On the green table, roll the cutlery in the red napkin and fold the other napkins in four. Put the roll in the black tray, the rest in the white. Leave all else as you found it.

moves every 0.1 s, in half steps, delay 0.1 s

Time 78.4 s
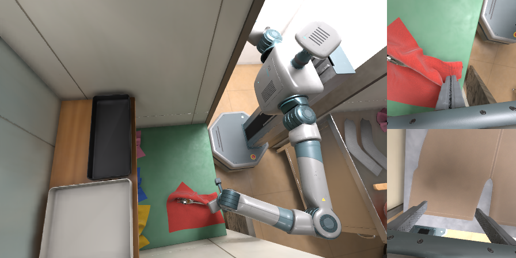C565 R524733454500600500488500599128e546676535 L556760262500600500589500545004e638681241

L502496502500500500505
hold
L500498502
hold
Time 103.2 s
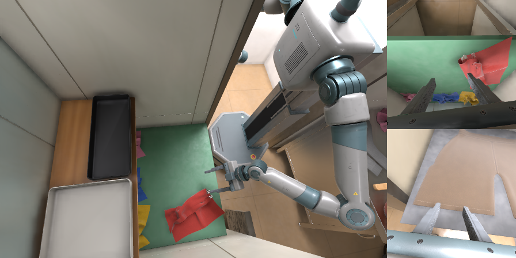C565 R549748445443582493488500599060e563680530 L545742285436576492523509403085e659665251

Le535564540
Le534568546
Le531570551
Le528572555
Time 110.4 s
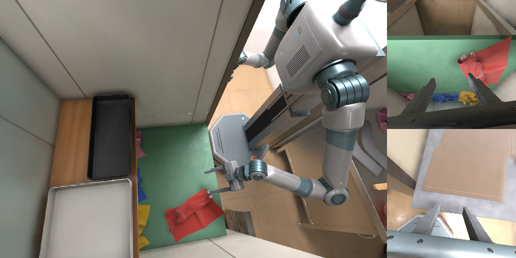C565 R559751440462593495487500599060e651726482 L545743285436576492523509403085e671696271

L499498525e495518515 B500509500
L498498527e493518516 B500510500
L498496527e493516514 B500511500
L498496529e491516516 B500512500
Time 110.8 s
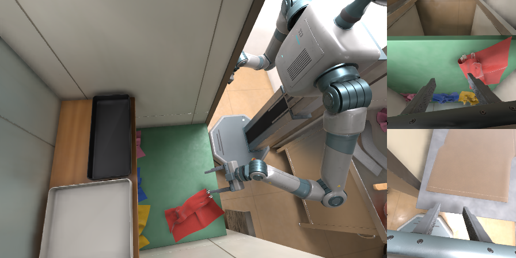C565 R560751436462593495487500599060e651726478 L545743285436576492523509403085e670699269

L498498529e491518516 B500513500
L498498531e491518516 B500513500
L497498533e490518519 B500514499
L497498535e490520521 B500514499
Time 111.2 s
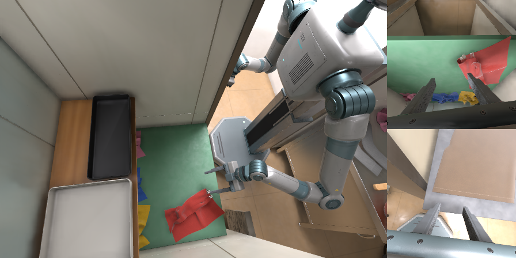C565 R560751430462593495487500599060e652726472 L546743284436576492523509403085e669702267

L498498537e488520521 B500515500
L497498535e488520521 B500515500
L496496538e487520523 B500515500
L496498538e487520523 B500516500
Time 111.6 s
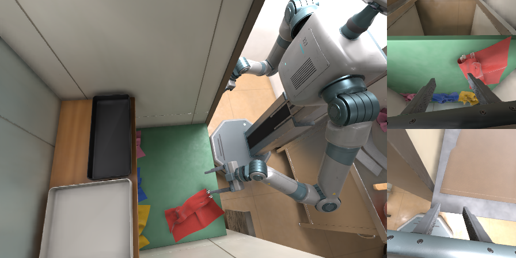C565 R561751424462593495488500599060e653726466 L545743285436576492523509403085e668705264

L498498539e487522525 B500517500
R502500502 L498498539e487522525 B500517500
L496498540e485522528 B500516500
L495496542e485522528 B500517500
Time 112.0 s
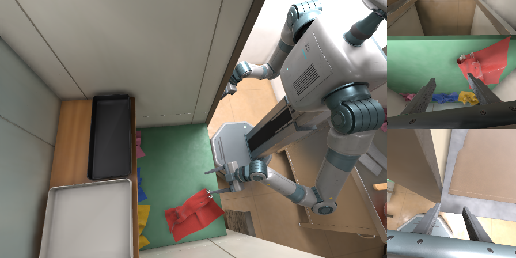C565 R562751417462593495488500599060e654726459 L545743284436576492523509403085e666709262

L497498544e485522528 B500517500
L497498542e486520530 B500517500
L497498542e486520530 B500517500
L497496542e484520530 B500518500
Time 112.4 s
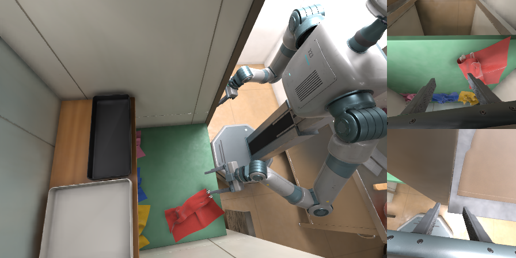C565 R563751410462593495488500599060e655726451 L545743284436576492523509403085e664713260

L497498542e486520530 B500518500
L497498542e486520532 B500518499
L497498542e484518532 B500517499
L497498542e486518532 B500517500
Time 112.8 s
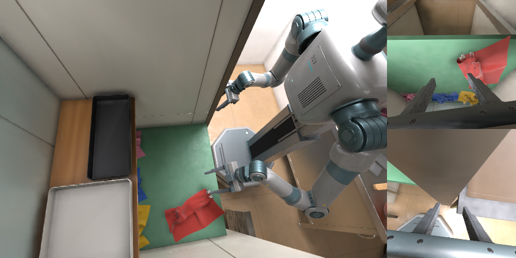C565 R564751402462593495488500599060e656726444 L545742284436576492523509403085e662717258

L497498542e486516532 B500517500
L497498542e486516532 B500517500
L498498539e486516532 B500516500
L498498537e486516532 B500516500
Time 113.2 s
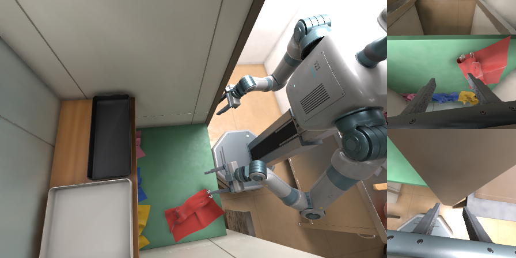C565 R565751395462593495488500599060e657726436 L545743284436576492523509403085e661720256

L498498537e488514529 B500516500
L498498537e488512529 B500515500
L497498535e488510529 B500514500
L497498535e490510529 B500514500
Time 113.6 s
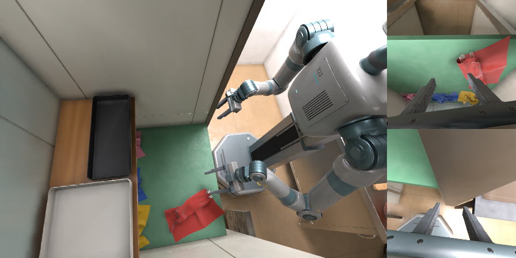C565 R566751388462593495488500599060e658726430 L545743284436576492523509403085e659723255

L497498533e489510527 B500514500
L498498531e489510525 B500513500
L498498529e489510525 B500513500
L498498529e491508524 B500512500
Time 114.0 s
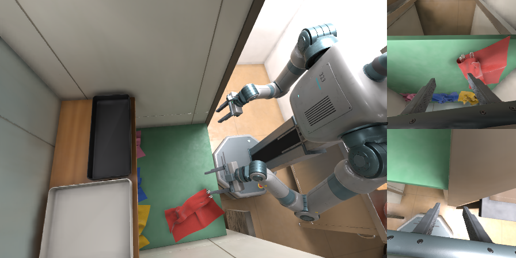C565 R567751383462593495488500599060e658726424 L545743284436576492523509403085e658724254

L498498529e492506522 B500511500
L500498527e492506522 B500510500
L499498525e492506520 B500510499
L498498521e494506518 B500509499
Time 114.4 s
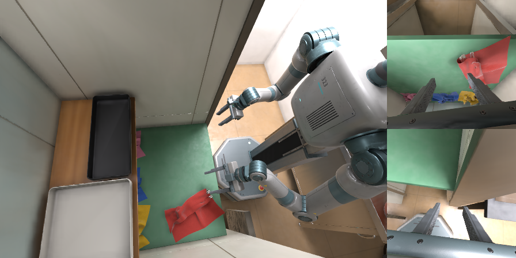C565 R567751378462593495488500599060e659726419 L545742284436576492523509403085e657726254

L498498519 B500509500
L500498518 B500508500
L499498516 B500507500
L501498514 B500505500
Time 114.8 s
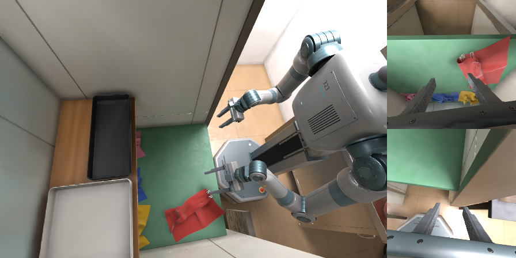C565 R568751374462593495488500599060e660726415 L545742284436576492523509403085e656727253

L501498514 B500505500
L501498512 B500504500
L500498508 B500503500
L501498506 B500502500
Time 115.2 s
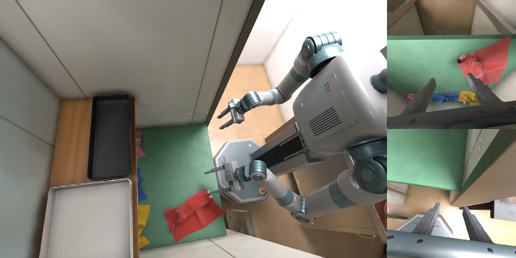C565 R568751372462593495488500599060e660726413 L545742284436576492523509403085e655727253

hold
hold
hold
R495498485491510504500 L500486490
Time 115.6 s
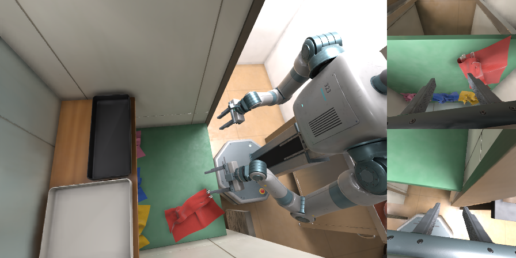C565 R568751372462593495488500599060e660726412 L545742285436576492523509403085e655727253

R489498466481520506503 L499474478
R486498452475526507500 L498464470500500502500
R483498448475528505504 L499462467
R481498451473528506500 L499462467
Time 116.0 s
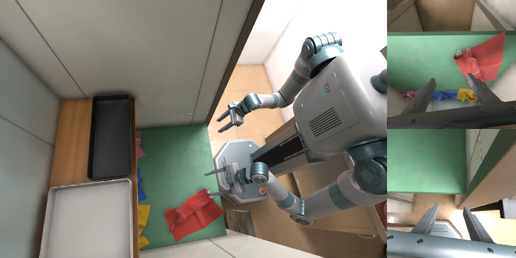C565 R566751366459590490499511599065e663726407 L545738281436576492523509403085e654727250

R481498451473528506500 L498462470
R483498450473528506500 L498464472498500502500e486494482
R485498450472528504503 L498464470e488494482
R485496450470528504500 L500462469e486494481
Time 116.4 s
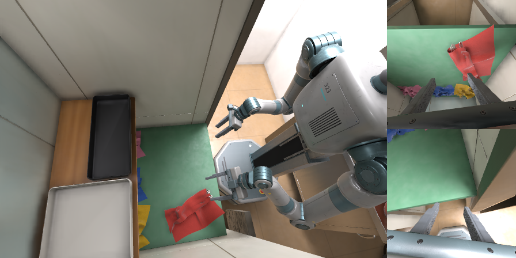C565 R562751357453587483516528595068e667725395 L544732275435576492523509403085e651725246

R486496452470528504500 L498462470e481492477
R488496451470528504500e520492461 L498462470500500502500e481492475
R488496453470528502504e512496481 L498464470e482492475
R490494453470526502500e507498496 L498464470e482492475
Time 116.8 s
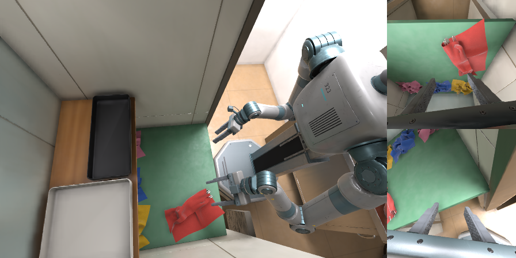C565 R559751348448582476532545584072e672724385 L544725269434575492522509403085e648724242

R490492455472524502500e504498501 L499464474
R494496471480516500500e496502519 L500474482
R499498486490508500500e486508538
Re478510552
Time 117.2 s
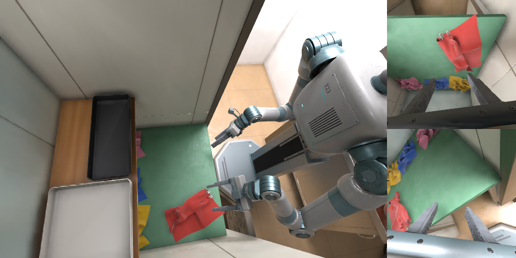C565 R558750341444578471542557571072e673723385 L543720265434575492522509403085e645723238

R501498496496502501500e480508543 L500492500
R496496482486510501500e498500509 L500482490498500502500
R495496466475520499504e517492472 L498474482
R493494457469524498500e527488453 L501480484
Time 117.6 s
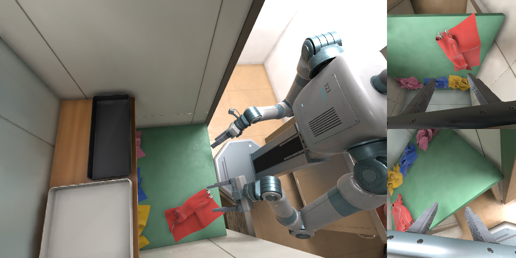C565 R557750338443576469545561566072e670725391 L543718264434574492522509403085e644722237

R495494458471524500500e518492470
R497494474482514500500e501500504
R500496490e485508534
Re473510549
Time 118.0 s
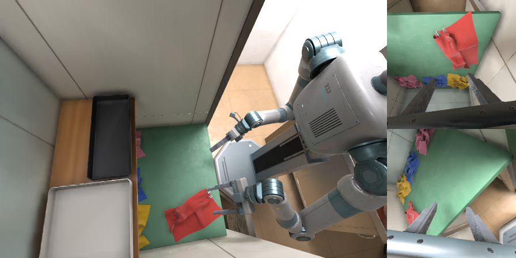C565 R556749332439571465553569550076e673723386 L543716262433574492522509403085e643721235

R501498494494504499500e484508532
R499496478482514500500
R498494470477516499500e513496483
R500496480e499500504
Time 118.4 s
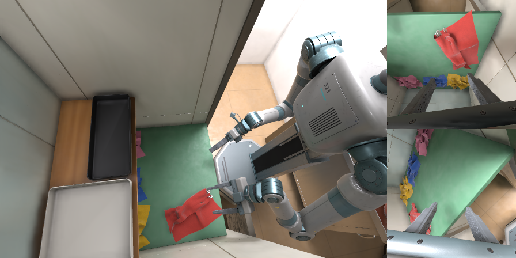C565 R556749329438569464555572542076e671724391 L543716262434574492522509403085e643721235

Re479508535
R500498500498502500503e475510544
R499496488488508501500e491504516
R498494472477516499500e514496481
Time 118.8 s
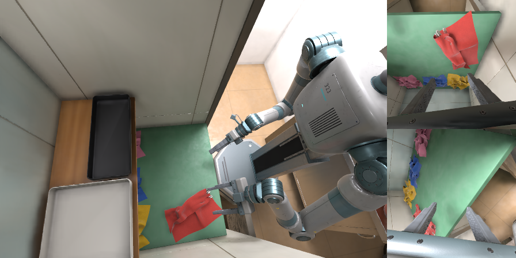C565 R555748327436568463557574537079e669725394 L543716262433574492522509403085e643721235

R500492459469522498500
R500492459469522496500
R500494471477516497500e517492476
R499496488487508499500e492502512 L500498502
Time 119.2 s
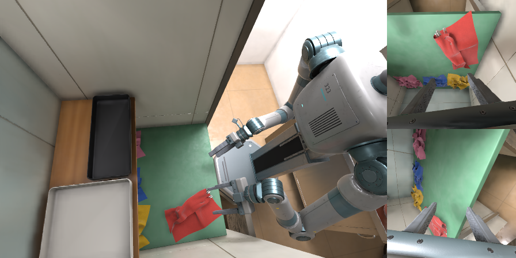C565 R555747320433562459561577516079e673723388 L543716262433574492522509403085e643721235

Re478510539
R501496496494504501503e482508530
R502494481482510500500e504500497
R503492467471516498505e522492471
